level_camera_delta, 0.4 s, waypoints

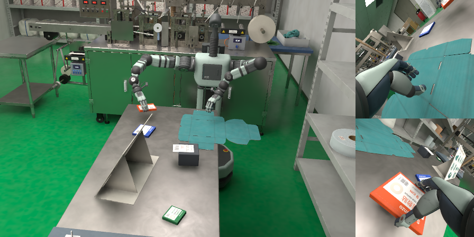R -195 938 2089, 23 97 3, 34 -5 -94, 81, tips 13 -14 101, 18 89 104, 4 87 106, -10 87 103. L 250 936 2069, -15 98 -15, 62 21 76, 30, tips 13 -19 104, 18 -61 105, 3 -62 105, -10 -62 102. Base. Camera 1814, 1 44 90, 100 -3 0

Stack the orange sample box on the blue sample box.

R469486466500481501494t497509502i500490503m500492501r501496501 L438541497492522505501t500501500i500499500m500501500r500500500 B500500500
